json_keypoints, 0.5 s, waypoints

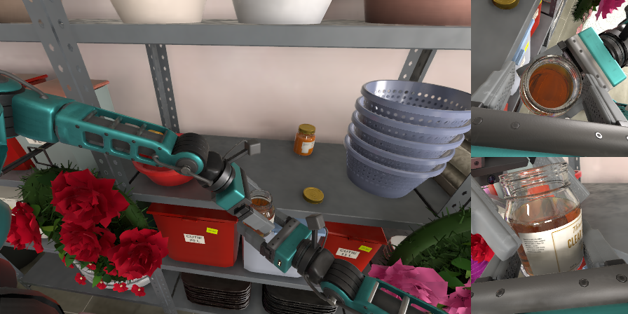R 424 183 954, 23 97 -1, 97 -23 0, 72. L 426 167 994, 40 -54 -74, -80 -60 0, 86. Camera 116 46 1357, 71 43 -56, 52 -85 0
{"right": {"points": [396.4, 66.5, 955.2, 379.5, 193.9, 953.8, 468.9, 172.6, 953.7]}, "left": {"points": [378.1, 231.4, 1082.7, 383.4, 135.1, 993.8, 468.6, 198.6, 993.5]}}

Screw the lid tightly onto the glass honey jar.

{"right": {"points": [395.9, 67.4, 957.7, 383.7, 193.6, 956.8, 463.6, 174.6, 956.7]}, "left": {"points": [374.9, 234.2, 1094.1, 377.0, 135.6, 1005.1, 468.4, 203.8, 1004.7]}}
